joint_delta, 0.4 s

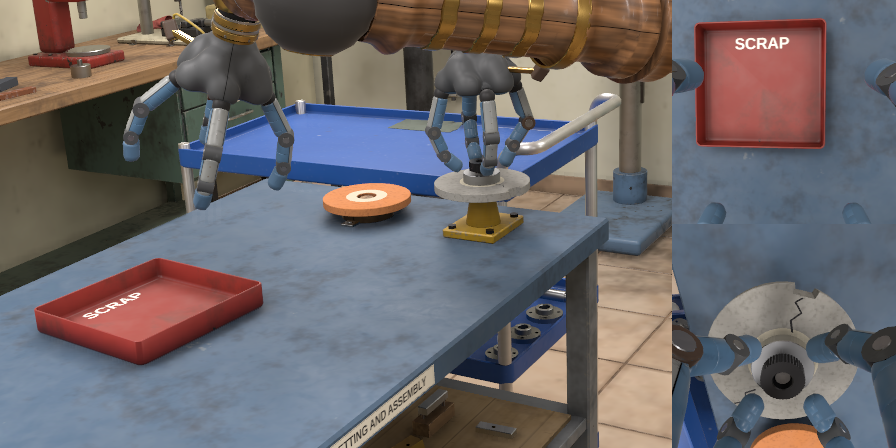R joints 15 94 -92 93 94 -88 16, 655 81 121, 0 0 -100, 47 88 0, 58, tips 0 -39 179, 39 0 179, 0 39 179, -39 0 179. L joints 83 102 -86 111 -96 78 1, 650 561 216, 31 17 -93, 84 -51 19, 169, tips 0 95 179, 95 0 179, 0 -94 179, -95 0 179. Torso joints 248. Camera -636 1204 585, 80 -52 -31, -57 -82 -8

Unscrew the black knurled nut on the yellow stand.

R498510487498511511940497t500503500i498500500m500498500r502500500 L500499499500499499500501t500500499i500500500m500500500r500500500 T501
